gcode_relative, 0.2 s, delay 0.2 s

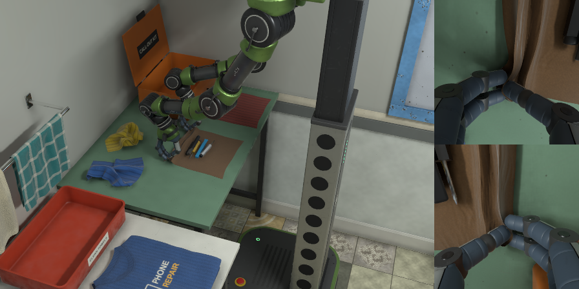R 488 -131 23, 5 0 -100, 100 0 5, 0, tips 0 -4 141, 12 7 144, -12 7 144. L 492 78 23, 5 0 -100, -100 0 -5, 0, tips 0 5 141, 12 -8 145, -12 -8 144. Base. Camera -278 1647 1401, 27 -75 -60, -94 -34 1

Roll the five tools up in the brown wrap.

T1 G91 G1 X-6.3 Y-0.4 Z8.2 A-0.3 B-2.6 C0.0 S0.0
T2 G91 G1 X-6.4 Y-0.7 Z8.3 A-0.3 B-2.7 C0.0 S0.0
